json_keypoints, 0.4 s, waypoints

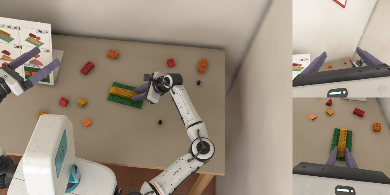R 558 -108 30, 2 60 -80, 100 -2 0, 30. L 436 183 410, 86 -51 -7, -44 -80 41, 128. Base. Camera -165 -304 1520, 43 9 -90, 24 -97 2
{"right": {"points": [555.7, -179.8, 125.9, 532.5, -107.8, 29.5, 582.7, -108.8, 29.6]}, "left": {"points": [333.2, 244.4, 418.6, 403.4, 124.2, 440.9, 468.8, 242.1, 379.8]}, "base": [0.0, 0.0, 0.000]}

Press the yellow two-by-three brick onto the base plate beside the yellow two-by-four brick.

{"right": {"points": [556.9, -180.2, 124.9, 538.3, -108.5, 28.4, 578.6, -109.3, 28.4]}, "left": {"points": [335.0, 244.3, 418.3, 405.1, 124.1, 440.6, 470.4, 242.0, 379.3]}, "base": [0.1, 0.1, 0.000]}
